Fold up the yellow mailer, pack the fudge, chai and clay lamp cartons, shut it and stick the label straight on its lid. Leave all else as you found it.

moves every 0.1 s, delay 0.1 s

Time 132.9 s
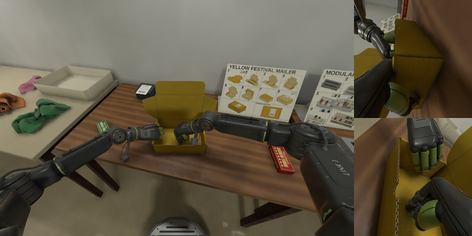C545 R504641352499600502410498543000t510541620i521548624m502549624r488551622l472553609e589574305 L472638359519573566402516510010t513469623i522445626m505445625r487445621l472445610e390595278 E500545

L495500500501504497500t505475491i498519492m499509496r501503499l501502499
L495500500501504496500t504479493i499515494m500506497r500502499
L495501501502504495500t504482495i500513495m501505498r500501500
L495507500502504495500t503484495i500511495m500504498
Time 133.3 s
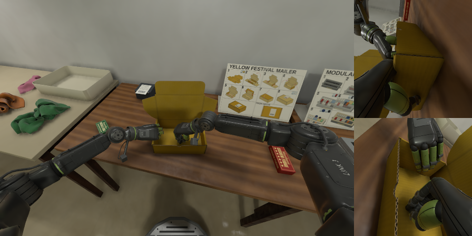C545 R503641351498600502410498543000t510541620i521547624m502549624r488551622l472553609e589574304 L472638358524573564403520514009t514470623i521447626m504446625r488446621l472445609e390596277 E500545

L495514500502502498500t502485496i499510496l500501500
L496516500502499502500t502486496m500504498
L496516500502498504500t503487497
L497518500502497505500t503489497l501503499e499498500
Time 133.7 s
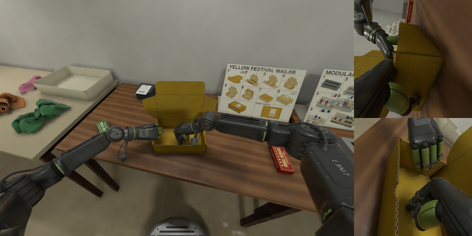C545 R503641352499600502410498543000t510541620i521548625m502550624r488551622l472553609e589575305 L472638359525573564403521514009t514470623i521446626m504445625r488445621l472444610e390596278 E500545

L497518500502496505500e498497501
Li499510496m500504498
Rm499503503 Lt503490497
hold
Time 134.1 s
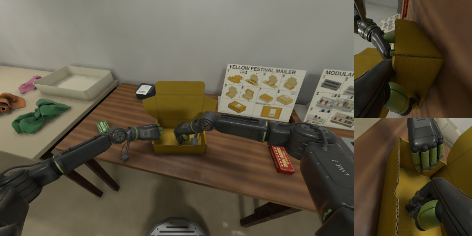C545 R504641352499600502410498543000t510541620i521548624m502549624r488551622l472553609e589574305 L472638359519573565402517511009t513470623i521446626m504445625r488445621l472445610e389594279 E500545

hold
L496515500t504479493i499515494m500507497r500503499
Lt506466485i498523489m501511495r500505498l501503499
L496514500t507463482i498525487m501512494
Lt507461481i497527487m501514494r501505498
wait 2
